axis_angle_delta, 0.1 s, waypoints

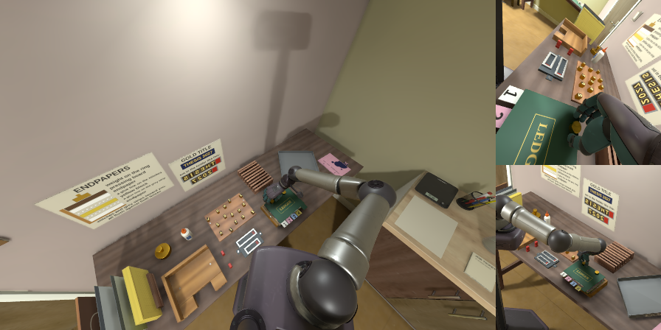R 465 125 86, 1 -1 -100, -57 82 -1, 31, tips 15 24 125, 21 70 126, 4 70 125, -13 70 122, -27 72 109. Base. Camera 16 170 982, 60 14 -79, 22 -97 0

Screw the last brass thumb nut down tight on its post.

position: 0.4 0.1 -0.4; rotation: 0.01 0.03 1.00 22.1; gripper: 1.6; thumb: 0.0 0.9 0.0; index: 0.0 -1.1 0.0; middle: 0.0 -0.7 0.0; ring: 0.0 -0.8 0.0; little: 0.0 -0.7 0.0
base: 0.0 0.0 0.0
